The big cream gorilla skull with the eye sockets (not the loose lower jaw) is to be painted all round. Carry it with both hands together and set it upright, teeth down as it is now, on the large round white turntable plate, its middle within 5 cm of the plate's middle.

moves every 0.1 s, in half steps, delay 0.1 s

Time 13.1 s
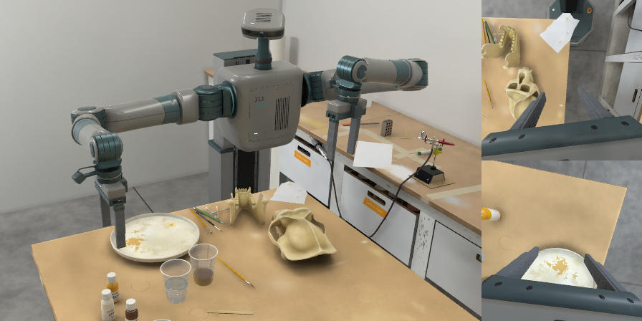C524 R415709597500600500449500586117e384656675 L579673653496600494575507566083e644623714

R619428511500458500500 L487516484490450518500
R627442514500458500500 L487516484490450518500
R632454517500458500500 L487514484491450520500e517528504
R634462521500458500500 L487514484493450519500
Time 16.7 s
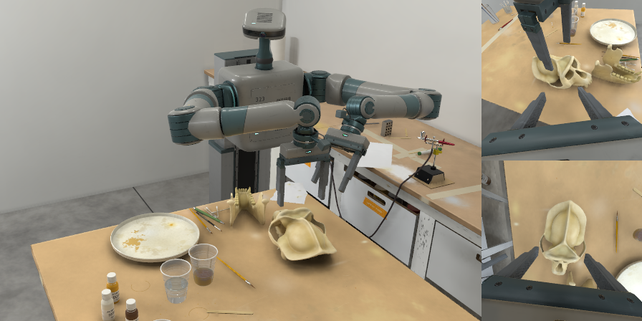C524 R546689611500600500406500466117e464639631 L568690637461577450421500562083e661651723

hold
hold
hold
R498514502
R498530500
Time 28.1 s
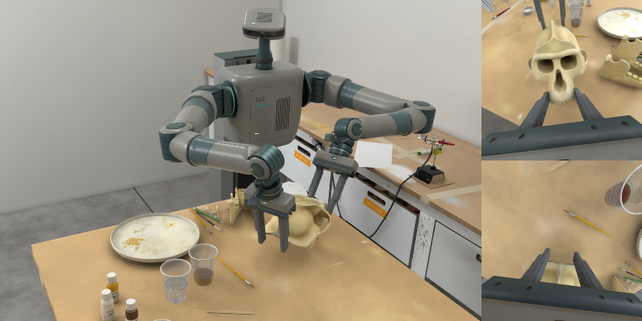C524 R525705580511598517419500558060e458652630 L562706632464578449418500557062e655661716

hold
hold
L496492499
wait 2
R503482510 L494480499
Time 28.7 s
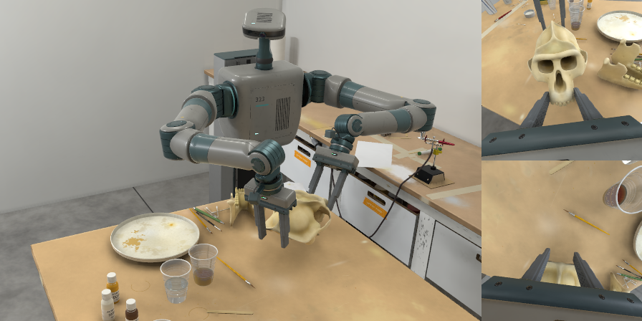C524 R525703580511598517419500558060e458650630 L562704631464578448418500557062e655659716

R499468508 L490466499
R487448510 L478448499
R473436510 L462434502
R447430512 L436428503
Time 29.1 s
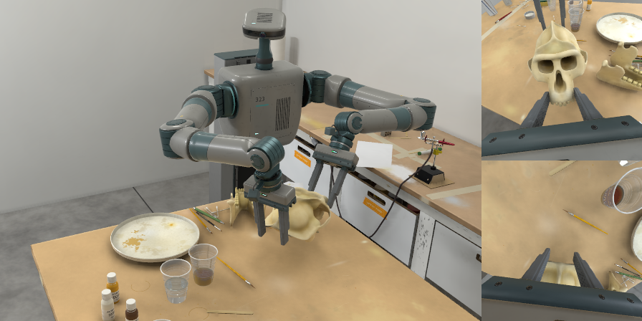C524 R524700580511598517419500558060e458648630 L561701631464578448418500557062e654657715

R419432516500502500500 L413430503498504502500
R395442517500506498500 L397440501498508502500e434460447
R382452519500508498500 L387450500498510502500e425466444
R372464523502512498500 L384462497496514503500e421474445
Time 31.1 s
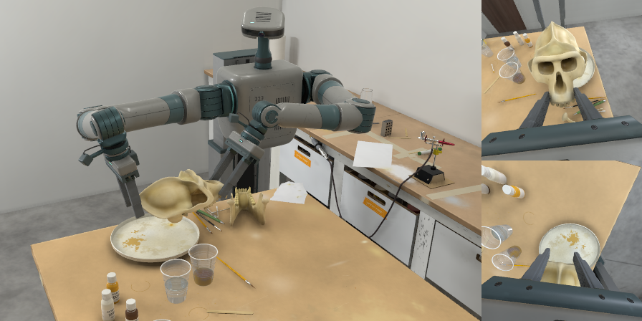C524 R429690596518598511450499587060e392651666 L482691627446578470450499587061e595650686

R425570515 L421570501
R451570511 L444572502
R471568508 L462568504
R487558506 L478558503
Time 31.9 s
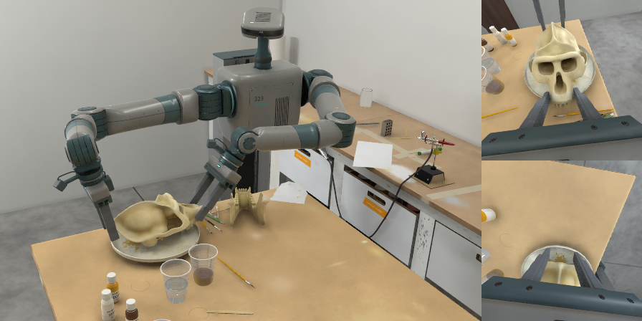C524 R413710598519598511454499589060e385656674 L468710627445578471454500589061e582662684

R505512505 L494510503
hold
hold
hold
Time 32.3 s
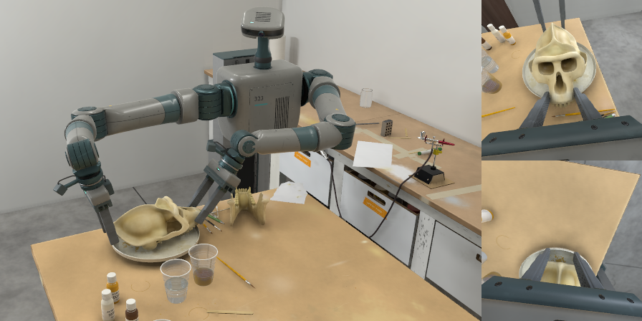C524 R412713598519598510454500589060e384656675 L467712627444578471453500588061e582663685

R503500504 L498504502
R500500502 L501504504
R498500500
R496498499 L501504504500500500520
R494498499
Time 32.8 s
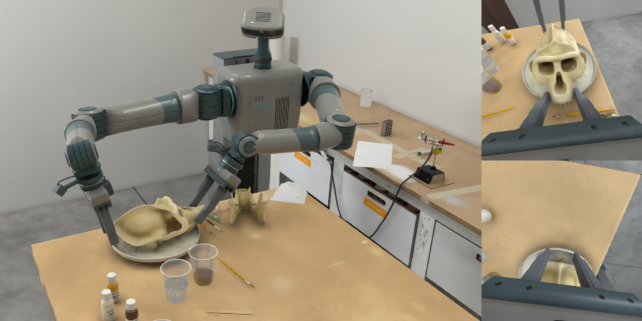C524 R412713598519598510453499588060e385656675 L467712627443577470453500588061e582664685

R492498497
R492496499
R492494499
R494486499 L503488504
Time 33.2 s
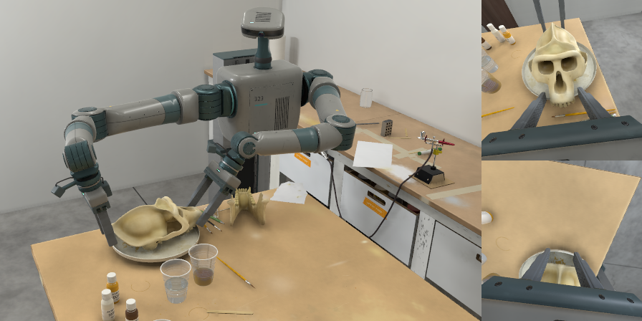C524 R411713597519598511453499588060e385656674 L467713627444577471453500588081e582664685

R492476497 L505476505
R490458497 L507456505500500500503
R487440496 L509436509
R485414494 L514412510
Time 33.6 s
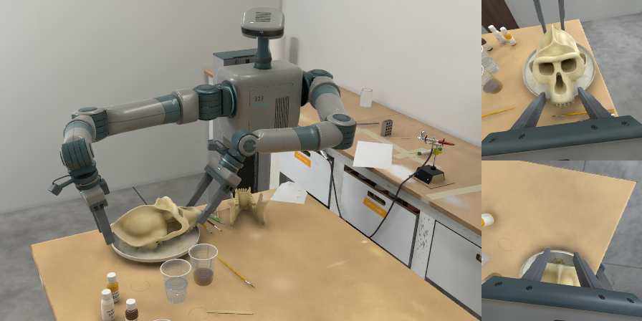C524 R409710596519598511453499588060e386655673 L468709627444577471453500588084e583661684

R485398494 L516396512
R487402496 L516402512
R492420499 L514420510
R496438501 L511440508
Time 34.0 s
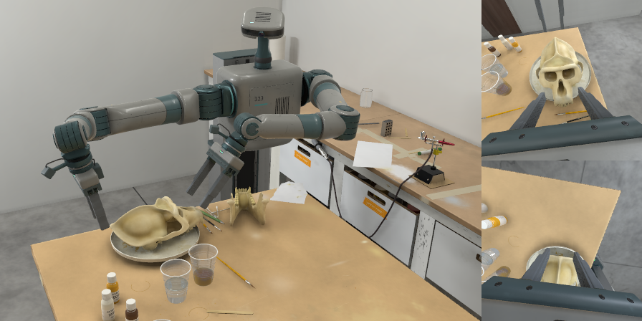C524 R407697595519598510453500588060e388654670 L470697628444577471453500588084e585654685

R498446502e517480481 L509448507
R498450502e514472488 L509452507
R500448502500500500540e513458490 L509450509500500500540
R501446504500500500540e511454494 L509446509500500500540
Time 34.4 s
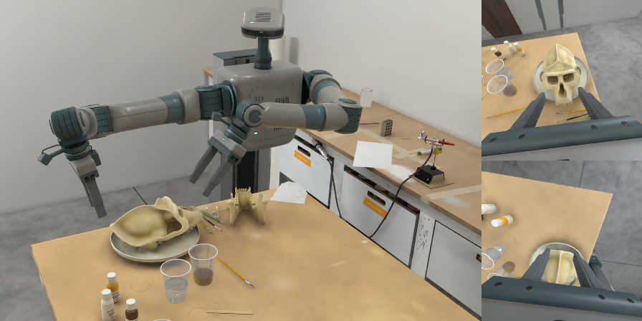C524 R406688595519598511453499588060e390651668 L471688629444577471453500588084e586649685

R501444504500500500540e513448492 L509444509500500500537
R501444504500500500536e514450496 L509446509
R501448504e514452496 L509450507
R499458504e512460496 L509460507
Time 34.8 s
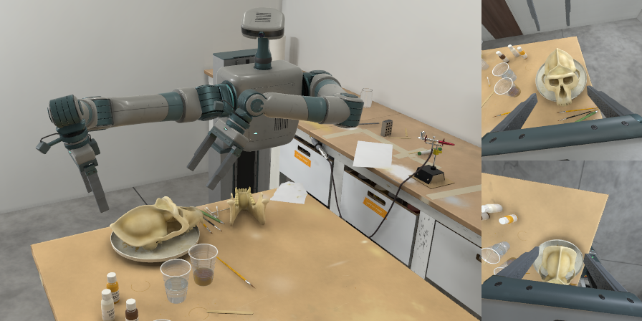C524 R407681594519598511453499588128e391644668 L472680630444577471453499588128e586645685

R501472504
hold
hold
hold
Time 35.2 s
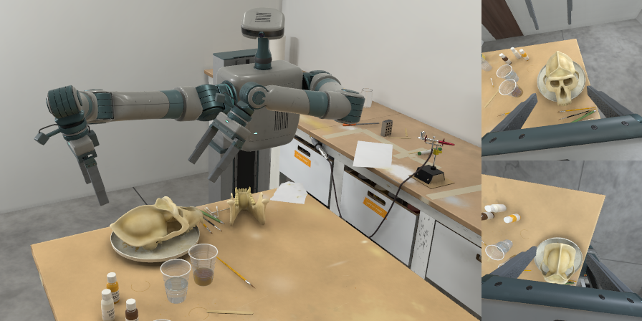C524 R406676595519598511453499588128e392639668 L473676630444577471453499588128e587642686

hold
R514496512498500502500 L518494512
R531494520499500504500 L538492523
R553494531497500507500 L568486539
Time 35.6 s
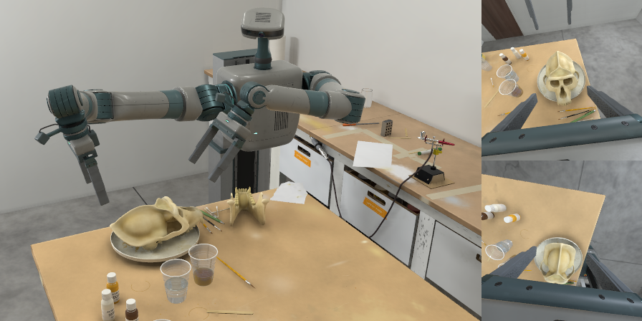C524 R408676595518598511453499588128e391640668 L475675631444577471453500588128e589642686

R575492542495500509500 L593484553
R597490553493500509500 L608482561
R612490560494500511500 L614480564
R621492567494500511500 L615480566
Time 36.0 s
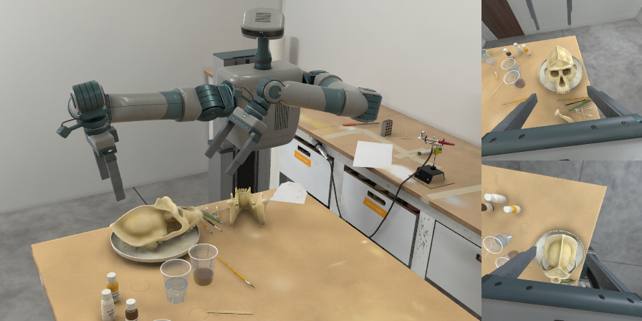C524 R418675601514599508453499588128e389642670 L488673638444577470453500588128e601641688

R628494570494500513500 L617480566
R630496572494500513500e507484495 L617482566
R630498572494500511500 L616482564
R630502572494500511500 L606484559
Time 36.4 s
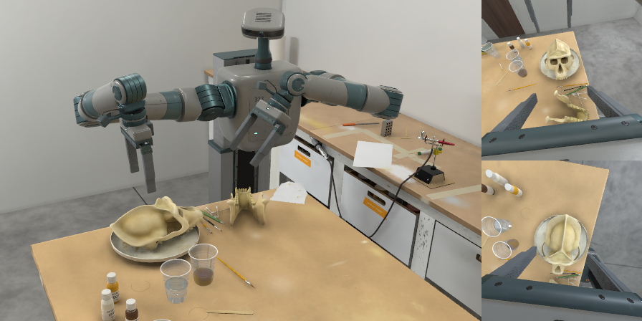C524 R437674610506600504453499588128e388643671 L505671647444577470453500588128e619641694

R630506572494500511500 L590484551
R629518570495500509500 L571488542
R625534569 L551492531
R612560562e532476471 L531494520
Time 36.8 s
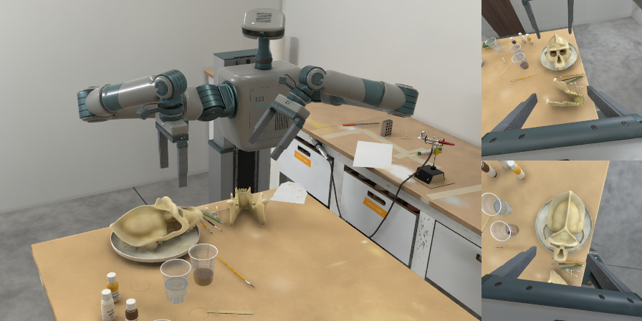C524 R459676622499600499454500589128e393637667 L520668655444577470453500588128e635641702

R595588553 L516496512
R571612540
R547630530
R529640518
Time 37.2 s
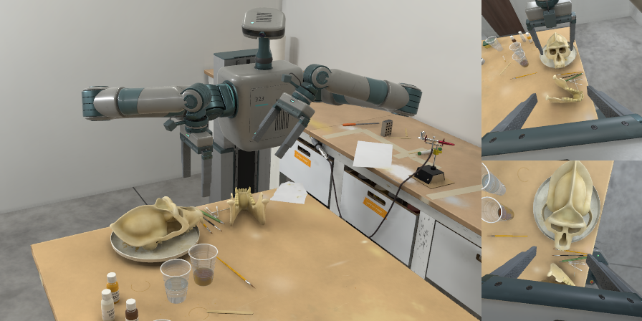C524 R472691628499600500454500589128e396637664 L522668656444577471453499588128e636641703

R514644510
R505634505e493538497
R496618503e496532499
R490594499
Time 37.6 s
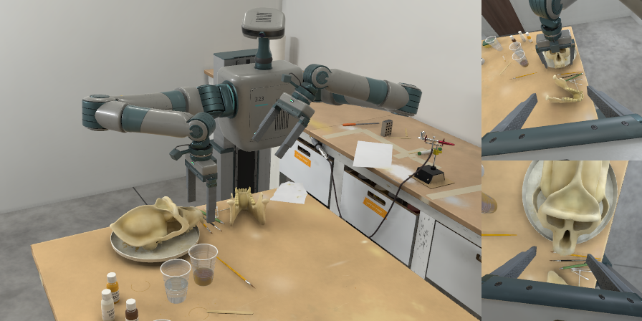C524 R473711629499600500454499589128e396642663 L522668656444577471453499588128e636641703

R485572496
R481548493
R478528491
R476512489
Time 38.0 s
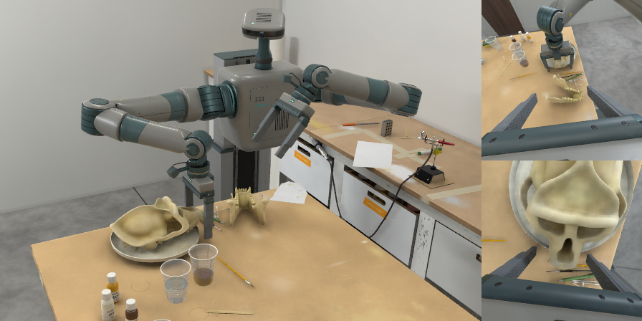C524 R471723628500600500453500589128e394647664 L522668656444577471453499588128e636641703

R472504488
R465500485
R457498480
R446498474
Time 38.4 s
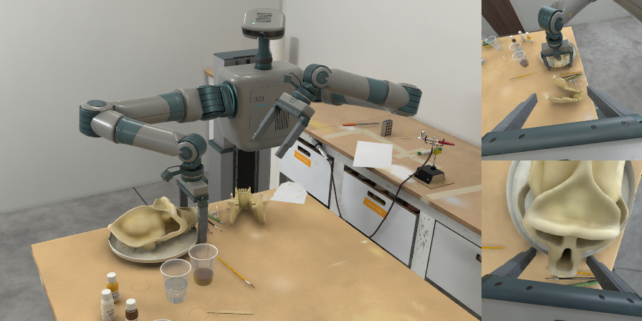C524 R466723625500600500453500588128e392649666 L522668656444577471453499588128e636641703

R435498469
R430498466
R428498466
R433498469
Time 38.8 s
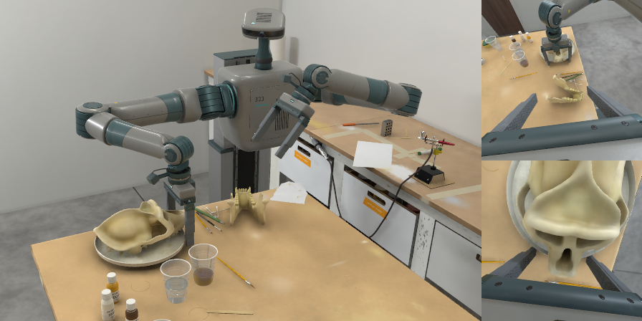C524 R457723621500600500453500588128e388651670 L522668656444577471453499588128e636641703

R439498472
R452498479
R463498483
R476498489
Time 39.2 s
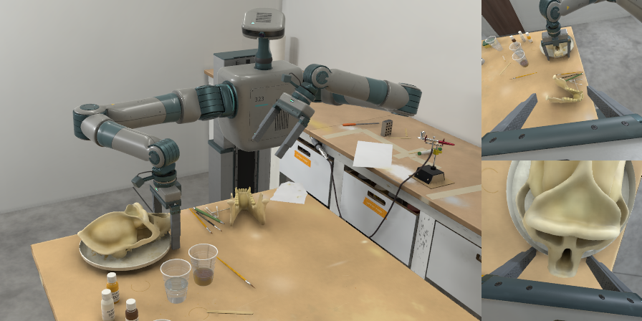C524 R448723616500600500453500588128e385654674 L522668656444577471453499588128e636641703

R485496496
R498490502
R507482507
R513458508
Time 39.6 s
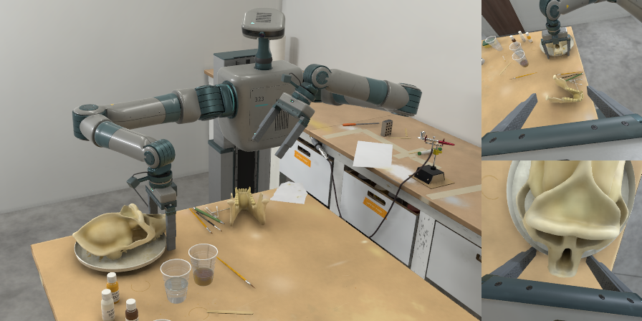C524 R446723615500600500453500588128e385655674 L522668656444577471453499588128e636641703

R516434510
R518402512
R518376512e514464486
R520358513e517454481
